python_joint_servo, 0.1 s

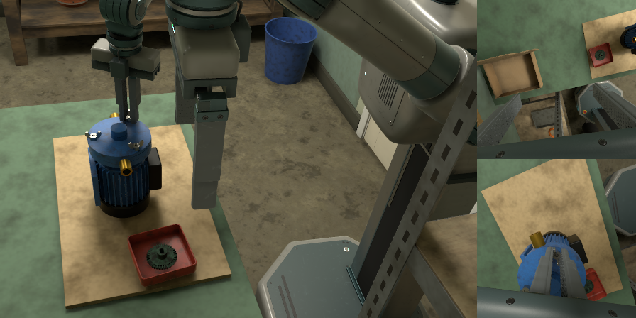R joints 114 12 -121 79 -61 71 170, 677 -49 1045, 0 0 -100, -91 42 0, 13. L joints 123 -8 83 58 -114 -115 -58, 620 452 1374, 0 0 -100, 0 -100 0, 128. Torso joints 730. Camera 698 885 1761, -21 -72 -66, -97 20 9
right.servo_j([1.987, 0.209, -2.121, 1.384, -1.061, 1.235, 2.975])
right.gripper.move(0.013)
left.servo_j([2.140, -0.134, 1.451, 1.016, -1.982, -2.011, -1.011])
left.gripper.move(0.128)
torso.move(0.730)

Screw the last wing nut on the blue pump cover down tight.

right.servo_j([1.992, 0.206, -2.129, 1.383, -1.052, 1.229, 3.020])
right.gripper.move(0.036)
left.servo_j([2.140, -0.134, 1.451, 1.015, -1.982, -2.011, -1.010])
